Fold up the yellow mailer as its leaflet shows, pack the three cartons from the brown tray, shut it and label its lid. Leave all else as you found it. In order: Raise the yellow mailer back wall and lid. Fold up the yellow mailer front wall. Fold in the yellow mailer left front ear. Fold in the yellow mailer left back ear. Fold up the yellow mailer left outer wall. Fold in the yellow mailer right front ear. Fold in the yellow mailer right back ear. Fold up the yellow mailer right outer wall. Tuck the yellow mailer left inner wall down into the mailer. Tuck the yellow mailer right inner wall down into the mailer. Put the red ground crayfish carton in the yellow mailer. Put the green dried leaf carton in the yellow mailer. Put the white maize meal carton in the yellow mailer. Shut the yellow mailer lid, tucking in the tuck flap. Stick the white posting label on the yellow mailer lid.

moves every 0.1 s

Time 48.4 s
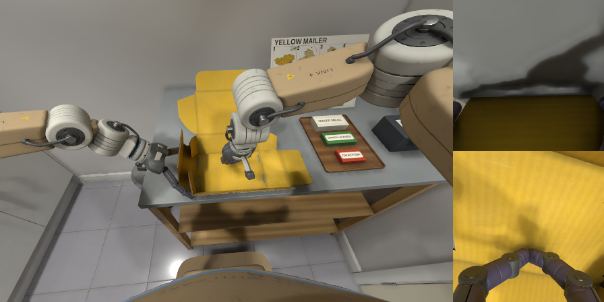C552 R508615333492594532404501473000t500495644i500504645e562526310 L475615324571570505493500600126t500583641i500419643e387542286 E495552

Lt500500499i500501501
L501499498t500491503i500515505
L501499498t500479507i500533508
Lt500469509i500546507
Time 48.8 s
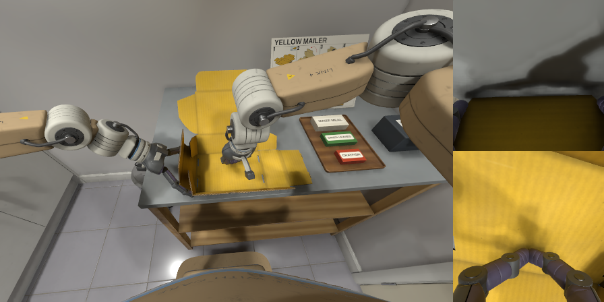C552 R508615333492594532404501473000t500495644i500504645e562526310 L474615324571571505493500600126t500582641i500426645e387542286 E495552

L501499499i500542506
Lt500462510i500548506
Lt500467508i500549503
Lt500466508
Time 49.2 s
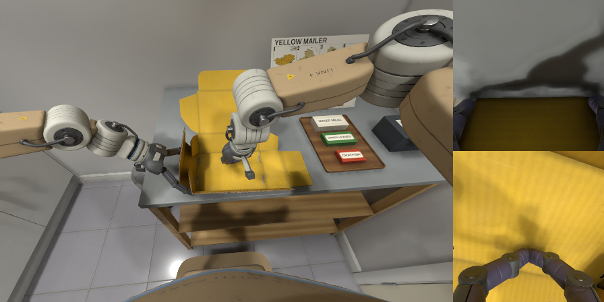C552 R508615333492594532404501473000t500495644i500504645e562526310 L474615324571571505493501600126t500575645i500432648e386542286 E495552

Lt500467507
Lt500475506i500537504
R499506498 L501497502501503500500t500492502i500512503
R499508498 L500496503501504500500t500502499i500499500
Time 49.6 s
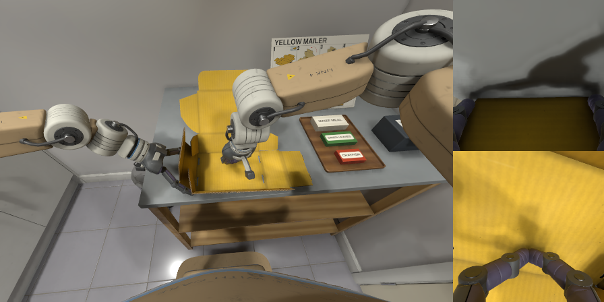C552 R508615333492594532404501473000t500495644i500504645e562526310 L474615324571571504494501600126t500575646i500431648e387542286 E495552

R499509497 L501497504t500504498i500497500
R500510497 L503498503501502500500t500506497i500495499
R500511497 L504500503t500519488i500482489
L505500503t500532475i500469481
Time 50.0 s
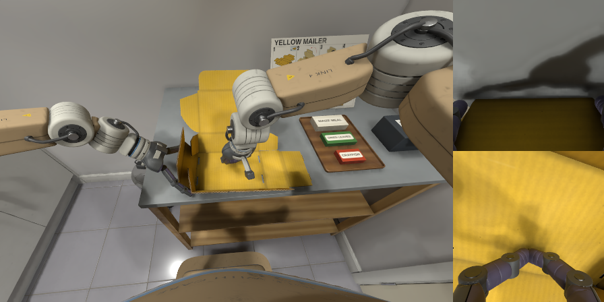C552 R508615334492594532404501473000t500495644i500504645e562526310 L474616326571571503496501600126t500587638i500419642e388542287 E495552

L505500502t500529474i500474483
L503501502t500513486i500482487
L503502502t500503497i500491492
L503502501t500501499i500494494
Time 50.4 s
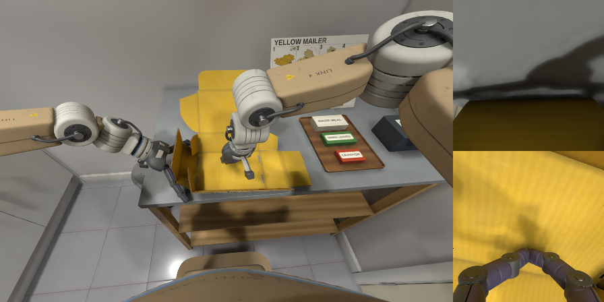C552 R508615334492594532404501473000t500495644i500504645e561526310 L475617327571571502497500600126t500601627i500396627e389543288 E495552

L503501501t500501500
L503501501i500497497
L504501502
L504501502i500497497
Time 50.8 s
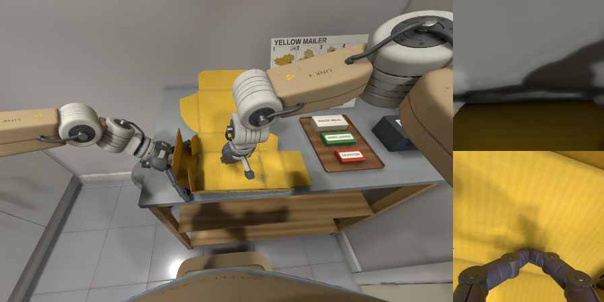C552 R508615334492594532404501473000t500495644i500504645e561526310 L476617327571571502497500600126t500602626i500396627e390543289 E495552

L505500501
L506500500
L507499500i500498498
L507499500i500498498
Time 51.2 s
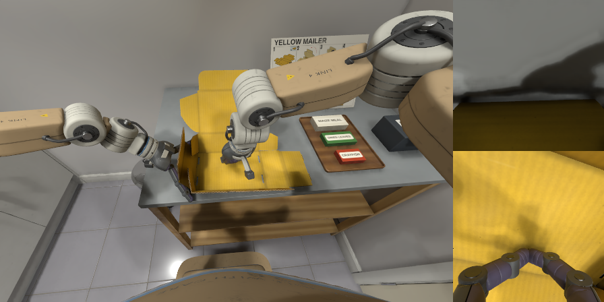C552 R508615334492594532404501473000t500495644i500504645e561526310 L478618328571571502497500600126t500602626i500396627e392544290 E495552

L507499500
L506499500
L504499500i500499499
L503500499
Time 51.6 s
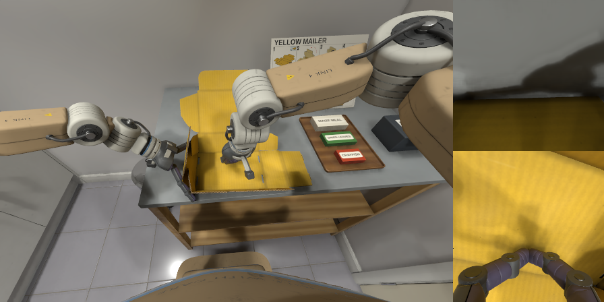C552 R508615334492594532404501473000t500495644i500504645e561526310 L480618328571571502497500600126t500602626i500396627e393544291 E495552

Li500500499
hold
hold
L502498501t500488510i500511507
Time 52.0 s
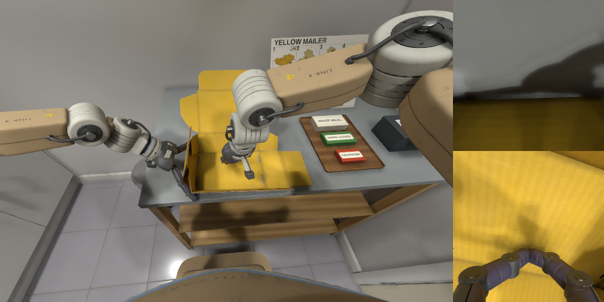C552 R508615334492594532404501473000t500495644i500504645e561526310 L480618327571571502497500600126t500602626i500400630e393544291 E495552

L502496501500500500500i500513508
L501495500t500488510i500499500
L502495498t500494503i500511507
L503495498t500486506i500527513
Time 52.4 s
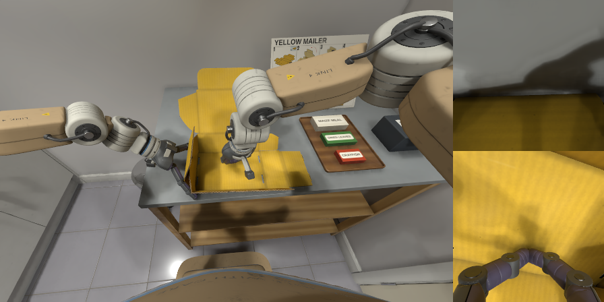C552 R508615334492594532404501473000t500495644i500504645e562526310 L480617327571570502497500600126t500592635i500406634e393544290 E495552

L503495497t500479509i500543517
L503495497t500480509
L504497498t500477510i500538510
L504498499t500477509i500535508
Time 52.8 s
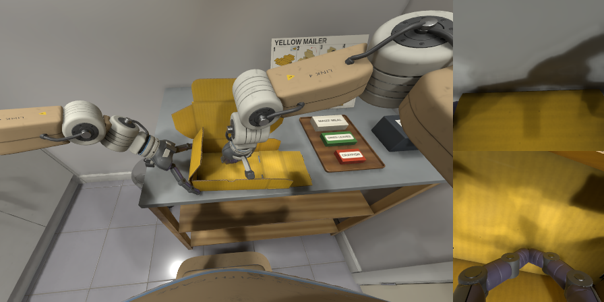C552 R508615334492594532404501473000t500495644i500504645e562526311 L480616327571570502497500600126t500582639i500424642e392543290 E495552

L503498499t500466512i500544509
Lt500465512i500544509
hold
Lt500468510
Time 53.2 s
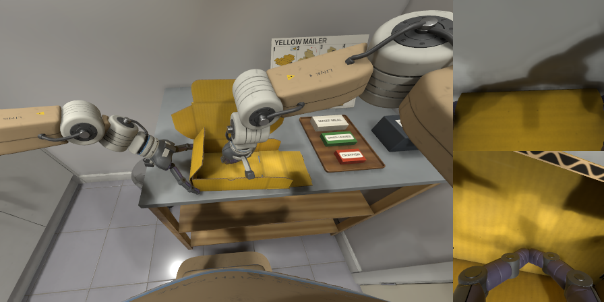C552 R508615334492594532404501473000t500495644i500504645e562526310 L479615327571570503496499600126t500581642i500423643e392543290 E495552

L504499497
hold
hold
R510506500499504501500t500525486i500464475
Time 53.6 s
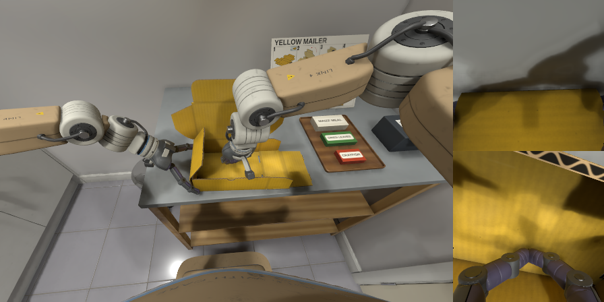C552 R508615334492594532404500474000t500495644i500504645e562526310 L479615327571570503496499600126t500581642i500423643e391543290 E495552

R519501502499508501500t500513493i500477486
R519495502t500489500i500506498
R510489500500503500500t500474502i500527501
R503478496502501503500t500477502i500530502 L499499498
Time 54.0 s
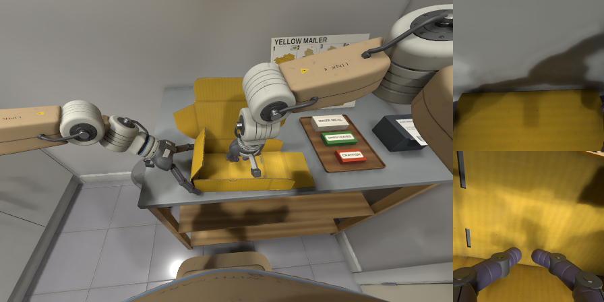C552 R513612334493594532402499481023t500478646i500518646e566525310 L480615326571570503497500600126t500581642i500423643e391543289 E495552

R503470491503501508500t500481501 L497500498
R511462483503502516500e547481495 L496500498499499501500
R520457476502503524500 L495500498499498501500
R530460470499502531500 L494499498500498501500i500547508
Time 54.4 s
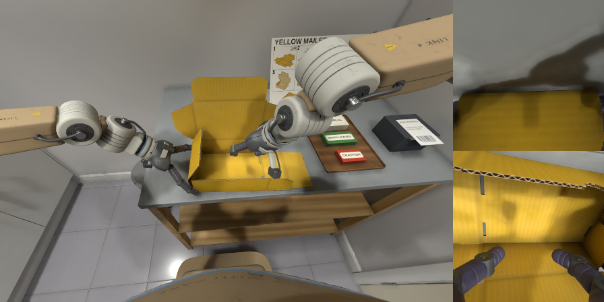C552 R518596326469588537405474483052t500465646i500534647e585518307 L478615326571571503495500600126t500581642i500423643e390542289 E495552

R536469467495500533500 L492500498500498500500
R541483463490496531500 L492500499499498500500
R541497463486492527500 L493499499499497500500
R536511467486490523500 L493499499
